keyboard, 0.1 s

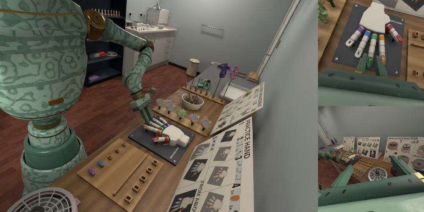R -404 211 183, 97 20 13, 14 -5 -99, 110. L 40 512 674, 53 80 -28, -48 1 -88, 24. Base. Camera 572, 9 53 84, 98 -18 0

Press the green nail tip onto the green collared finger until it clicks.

L> d1 r2 w2
